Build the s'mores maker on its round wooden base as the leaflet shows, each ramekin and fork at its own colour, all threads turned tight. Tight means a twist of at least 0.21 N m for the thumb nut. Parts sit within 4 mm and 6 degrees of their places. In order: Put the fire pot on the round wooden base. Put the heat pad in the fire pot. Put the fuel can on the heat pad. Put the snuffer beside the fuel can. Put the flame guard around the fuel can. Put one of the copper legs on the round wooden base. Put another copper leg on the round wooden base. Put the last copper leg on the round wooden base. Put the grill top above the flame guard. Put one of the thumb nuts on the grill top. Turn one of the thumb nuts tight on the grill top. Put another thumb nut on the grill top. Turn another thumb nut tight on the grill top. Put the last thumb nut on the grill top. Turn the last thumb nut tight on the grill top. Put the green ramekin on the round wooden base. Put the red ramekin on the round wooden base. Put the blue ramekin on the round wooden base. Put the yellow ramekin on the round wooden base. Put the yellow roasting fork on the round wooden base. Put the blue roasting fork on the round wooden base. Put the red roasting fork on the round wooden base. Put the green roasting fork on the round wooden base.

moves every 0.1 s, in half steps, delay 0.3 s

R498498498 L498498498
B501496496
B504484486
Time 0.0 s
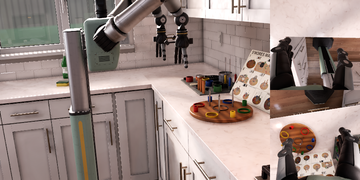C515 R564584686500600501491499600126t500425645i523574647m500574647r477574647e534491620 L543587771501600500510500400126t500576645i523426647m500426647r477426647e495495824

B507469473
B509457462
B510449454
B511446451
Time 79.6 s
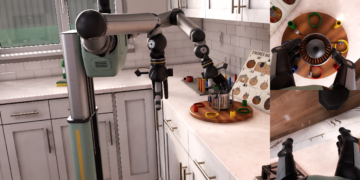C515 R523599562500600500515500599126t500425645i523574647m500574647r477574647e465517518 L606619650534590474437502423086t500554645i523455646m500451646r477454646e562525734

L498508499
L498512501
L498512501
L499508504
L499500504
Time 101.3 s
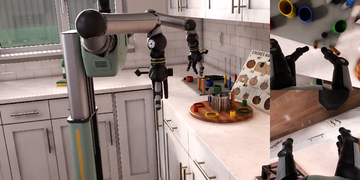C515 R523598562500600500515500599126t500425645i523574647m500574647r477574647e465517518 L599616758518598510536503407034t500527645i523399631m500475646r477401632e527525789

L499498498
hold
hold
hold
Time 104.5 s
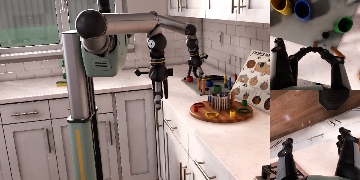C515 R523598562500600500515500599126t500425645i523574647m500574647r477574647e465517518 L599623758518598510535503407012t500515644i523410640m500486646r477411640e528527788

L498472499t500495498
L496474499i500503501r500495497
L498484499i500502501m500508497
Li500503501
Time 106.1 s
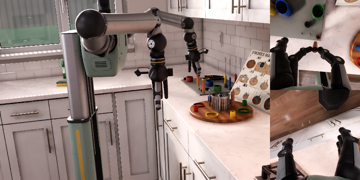C515 R523598562500600500515500599126t500425645i523574647m500574647r477574647e465517518 L593610735520598506514504401012t500516644i523420644m500486646r477411640e532522784

L498466382500534500500e546452419
L500464380500534500500e540444411
L503464385498532499500e533454414
L505466386498532499500
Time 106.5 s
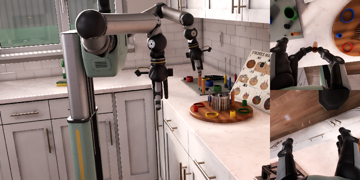C515 R523599562500600500515500599126t500425645i523574647m500574647r477574647e465517518 L592603709521598502489504401012t500516644i523420644m500486646r477411640e542515771

L505468394500530500500
L505470400500528500500
L505474410498524499500
L503478426498520499500
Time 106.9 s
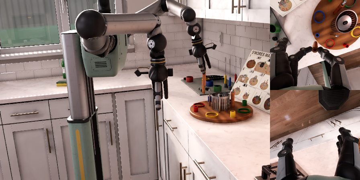C515 R523599562500600500515500599126t500425645i523574647m500574647r477574647e465517518 L593596683521598497465505407012t500516644i523420644m500486646r477411640e550505752

L502482445499516498500
L501496473
L499508496
L499510504
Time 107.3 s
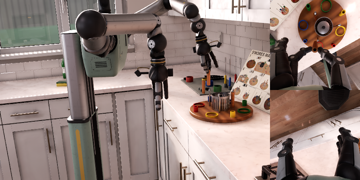C515 R523599561500600500515500599126t500425645i523574647m500574647r477574647e465517518 L594591663520598494449505414012t500516644i523420644m500486646r477411640e554502736

L497506503
L498502501500502500500
L498500501
hold
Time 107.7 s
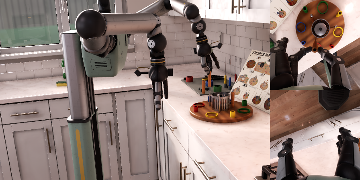C515 R523598562500600500515500599126t500425645i523574647m500574647r477574647e465517518 L595592661521598493448505415012t500516644i523420644m500486646r477411640e555502733

hold
hold
hold
L499498504
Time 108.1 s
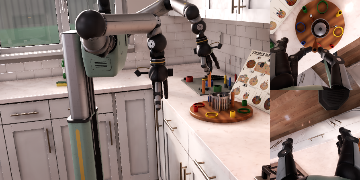C515 R523599562500600500515500599126t500425645i523574647m500574647r477574647e465517518 L594593661521598493447505416012t500516644i523420644m500486646r477411640e555502733

L498498506
hold
hold
hold
L498502501
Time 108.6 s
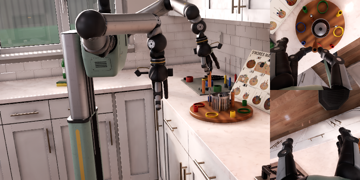C515 R523599562500600500515500599126t500425645i523574647m500574647r477574647e465517518 L595593661521598493447505416012t500516644i523420644m500486646r477411640e555503733

L498508501
L499510504
L499510504
L497510503
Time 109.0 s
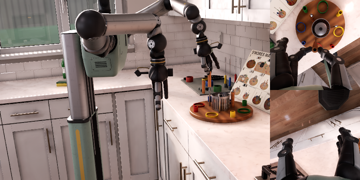C515 R523599562500600500515500599126t500425645i523574647m500574647r477574647e465517518 L595593661521598493447505416012t500516644i523420644m500486646r477411640e555503733

L497510503
hold
hold
hold
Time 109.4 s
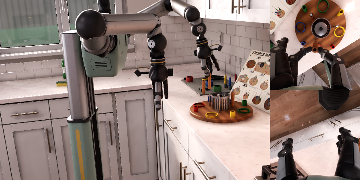C515 R523599562500600500515500599126t500425645i523574647m500574647r477574647e465517518 L595596662521598493447505416012t500516644i523420644m500486646r477411640e556504733

L498504501
L498510501
L498514501
L499514502
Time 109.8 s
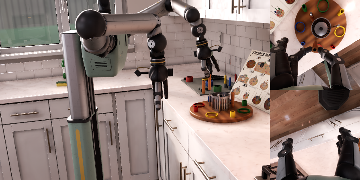C515 R523599562500600500515500599126t500425645i523574647m500574647r477574647e465517518 L595596662521598493447505416012t500516644i523420644m500486646r477411640e556505733

L499508504
hold
hold
L498498501
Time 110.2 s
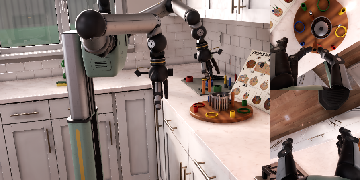C515 R523599562500600500515500599126t500425645i523574647m500574647r477574647e465517518 L595600661521598493447505415012t500516644i523420644m500486646r477411640e557506733

hold
hold
L498498501
hold
L498498501
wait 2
L498516501
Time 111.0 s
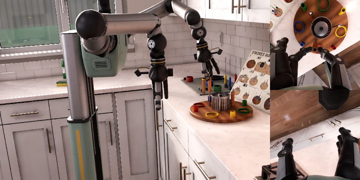C515 R523599562500600500515500599126t500425645i523574647m500574647r477574647e465517518 L595600661521598493447505416012t500516644i523420644m500486646r477411640e557506733

L497536503
L497546503e510522492
L499546504e509520488
L499548504
L497548503
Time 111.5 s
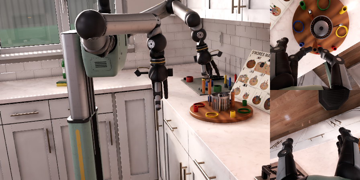C515 R523599562500600500515500599126t500425645i523574647m500574647r477574647e465517518 L595604661521598493447505416012t500516644i523420644m500486646r477411640e558509732

L497542503
L499534504
L499520502
hold
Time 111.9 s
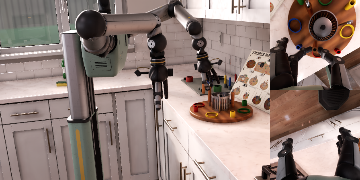C515 R523599562500600500515500599126t500425645i523574647m500574647r477574647e465517518 L595615661520598493447505416012t500516644i523420644m500486646r477411640e560514731

hold
Lt500497499m500506498
Lt500499500m500502500
Lt500501500m500499500r500499500
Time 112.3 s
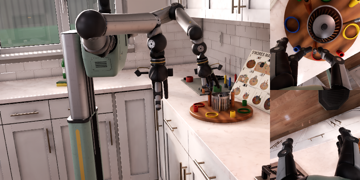C515 R523599562500600500515500599126t500425645i523574647m500574647r477574647e465517518 L595620661521598493447505416012t500516644i523420644m500486646r477411640e561517730

hold
Lt500501500m500499500
Lt500501500r500499500
Lt500503500m500497500r500501501
Lt500504500m500496500r500501501
Lt500504500i500496498r500499499
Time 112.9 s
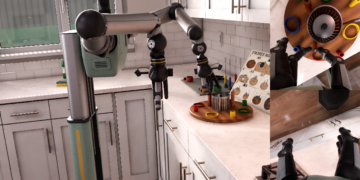C515 R523599562500600500515500599126t500425645i523574647m500574647r477574647e465517518 L595620661521598493447505416016t500517645i523420644m500484646r477411640e561517730

Lt500504500i500487493r500494495
Li500485491m500498500r500495496
Li500487491r500488491
Li500490492
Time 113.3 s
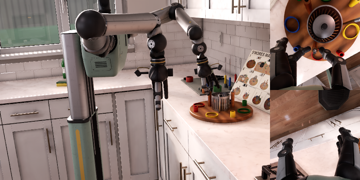C515 R523599562500600500515500599126t500425645i523574647m500574647r477574647e465517518 L595620661521598493447505416023t500521645i523418643m500480646r477411640e561517730

Li500492493r500491493
Li500494495
Lr500496497
hold
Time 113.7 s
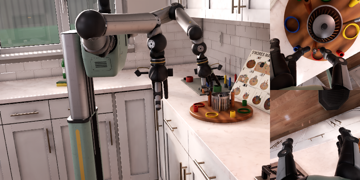C515 R523599562500600500515500599126t500425645i523574647m500574647r477574647e465517518 L595620661521598493447505416026t500523645i523402633m500479646r477402633e561517730

L494498507500498500500t500502500m500498500
L477496525500492500500t500504500m500496500r500497497
L461496546498484499500
L467494572498476499500
L480492594499468502500r500497497
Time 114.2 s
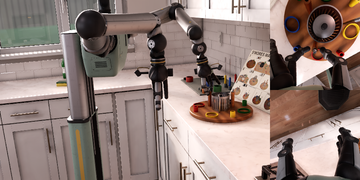C515 R523599562500600500515500599126t500425645i523574647m500574647r477574647e465517518 L595620662521598493447505415027t500523645i523398629m500478646r477400631e561517730

L495494608499464502500
L509494618499460502500e469500581
L518492620499458502500e463498577
L522492621500456500500
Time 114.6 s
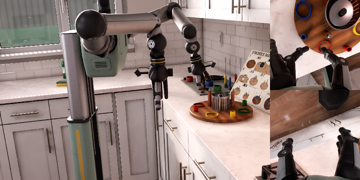C515 R523598562500600500515500599126t500425645i523574647m500574647r477574647e465517518 L589619676521598496463504407034t500526645i523398629m500475646r477400631e558516743

L526494623502456501500
L530494624502456501500
L528494613500460500500
L527494604500464500500
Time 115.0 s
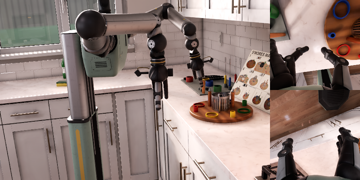C515 R523599562500600500515500599126t500425645i523574647m500574647r477574647e465517518 L592617702521598502494503400034t500527645i523398629m500475646r477400631e549517762

L523494587500470500500e479502525
L520494567500476500500
L511496538502486501500
hold
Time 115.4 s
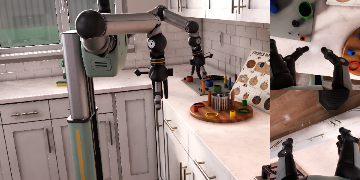C515 R523598562500600500515500599126t500425645i523574647m500574647r477574647e465517518 L599616728519598508525503403034t500527645i523398629m500475646r477400631e541520774

L498498499501500498500
hold
hold
L498498499
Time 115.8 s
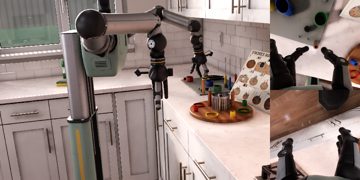C515 R523598562500600500515500599126t500425645i523574647m500574647r477574647e465517518 L602616737517598510536503407034t500527645i523398629m500475646r477400631e539520777

hold
L499498498
hold
hold
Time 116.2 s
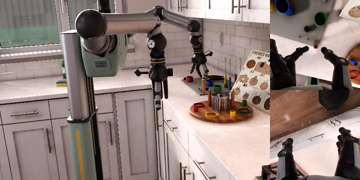C515 R523598562500600500515500599126t500425645i523574647m500574647r477574647e465517518 L602616737518598510536503407034t500527645i523398629m500475646r477400631e539520777

hold
L498514499
L498528499
L498532501
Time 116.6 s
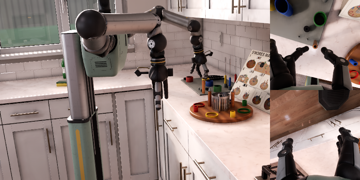C515 R523599562500600500515500599126t500425645i523574647m500574647r477574647e465517518 L602616737518598510536503407034t500527645i523398629m500475646r477400631e539520777

L498528501
L498516501
hold
hold
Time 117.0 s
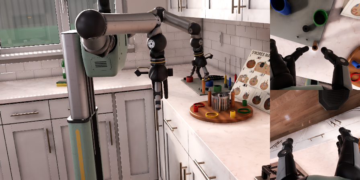C515 R523598562500600500515500599126t500425645i523574647m500574647r477574647e465517518 L602621737518598510536503407034t500527645i523398629m500475646r477400631e540522776

hold
L498500499
Lt500497500m500503500r500498498
Lt500493500m500507500
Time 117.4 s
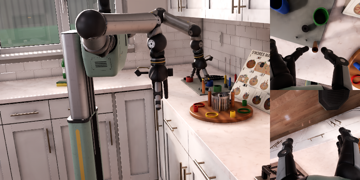C515 R523598562500600500515500599126t500425645i523574647m500574647r477574647e465517518 L602623737518598510536503407034t500527645i523398629m500475646r477400631e541523776

Lt500490500m500510500
Lt500497499m500505499
Lt500488496i500504503m500518493r500500499
Lt500498500i500499500m500502500r500497497
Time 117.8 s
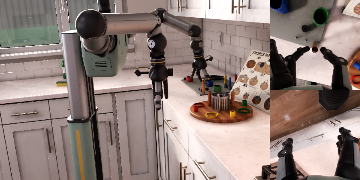C515 R523598562500600500515500599126t500425645i523574647m500574647r477574647e465517518 L602623737518598510536503407027t500523645i523398629m500479647r477400632e541523776

Lt500498500i500499500m500502500r500497497
Lt500491497i500503502m500513495r500498498
L498498501t500483492i500506505m500526486r500502501
Li500508507m500524487r500504503
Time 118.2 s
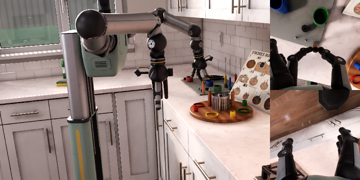C515 R523598562500600500515500599126t500425645i523574647m500574647r477574647e465517518 L602623737518598510536503407014t500518644i523398630m500486645r477402633e541523776

Lt500484493i500505504m500523489r500504503
Lt500485494i500504503m500521490r500503502
Lt500486495
Li500503502m500520491r500501500
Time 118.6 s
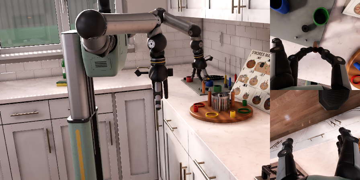C515 R523598562500600500515500599126t500425645i523574647m500574647r477574647e465517518 L602623737518598510536503407011t500516643i523406637m500488644r477408638e541523776

Lt500487495
L498492499m500519492
L498478499t500489495i500501501m500518492
L498470499t500489496i500502501m500517493
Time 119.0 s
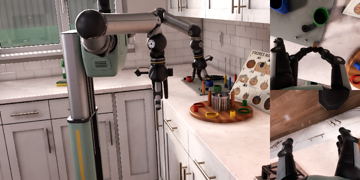C515 R523598562500600500515500599126t500425645i523574647m500574647r477574647e465517518 L602623737518598510536503407011t500516644i523410639m500487645r477414642e541523776

L498472501t500490496i500501501m500516493
L498480501m500515494
L498490499t500491497
hold
